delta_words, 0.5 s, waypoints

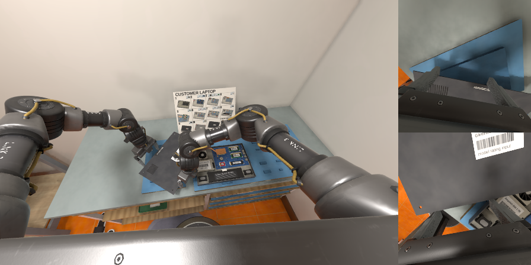R -63 686 257, -11 99 6, 47 -1 88, 110. L -281 685 374, 10 99 -6, 47 0 88, 110. Base. Camera 1592, 0 78 62, 100 0 0

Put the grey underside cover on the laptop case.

R left 8 up 2 near 14 cw 17 tipleft 1 L right 45 away 40 tipnear 1 cw 17 tipright 1 B500500500
